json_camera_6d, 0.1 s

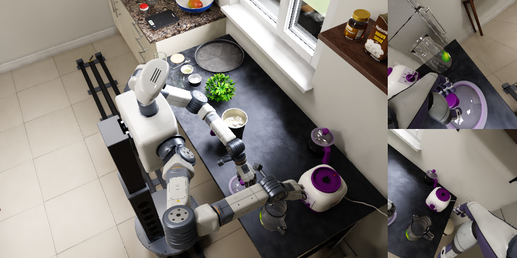R 345 259 1245, 5 59 80, 89 -39 24, 96, tips 15 -12 123, 21 106 124, 4 106 125, -13 107 122, -28 104 102. L 253 281 1677, 5 59 81, -53 -67 52, 39, tips 15 -19 124, 21 -73 126, 4 -73 126, -12 -72 122, -28 -77 109. Base. Camera 2359, -5 -59 -80
{"right": {"position": [0.345, 0.259, 1.245], "rotation": [-0.456, -0.702, 0.547, 0.888, -0.394, 0.236], "gripper": 0.096, "thumb": [0.015, -0.012, 0.123], "index": [0.021, 0.106, 0.124], "middle": [0.004, 0.106, 0.125], "ring": [-0.013, 0.107, 0.122], "little": [-0.028, 0.104, 0.102]}, "left": {"position": [0.253, 0.281, 1.677], "rotation": [-0.845, 0.453, -0.284, -0.532, -0.668, 0.520], "gripper": 0.039, "thumb": [0.015, -0.019, 0.124], "index": [0.021, -0.073, 0.126], "middle": [0.004, -0.073, 0.126], "ring": [-0.012, -0.072, 0.122], "little": [-0.028, -0.077, 0.109]}, "base": [0.000, 0.000, 0.000]}

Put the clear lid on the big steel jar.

{"right": {"position": [0.345, 0.259, 1.245], "rotation": [-0.456, -0.702, 0.546, 0.889, -0.393, 0.236], "gripper": 0.096, "thumb": [0.015, -0.012, 0.123], "index": [0.021, 0.106, 0.124], "middle": [0.004, 0.106, 0.125], "ring": [-0.013, 0.107, 0.122], "little": [-0.028, 0.104, 0.102]}, "left": {"position": [0.253, 0.281, 1.677], "rotation": [-0.845, 0.453, -0.284, -0.532, -0.669, 0.519], "gripper": 0.029, "thumb": [0.015, -0.023, 0.124], "index": [0.021, -0.066, 0.126], "middle": [0.004, -0.067, 0.126], "ring": [-0.012, -0.067, 0.122], "little": [-0.028, -0.073, 0.109]}, "base": [0.000, 0.000, 0.000]}
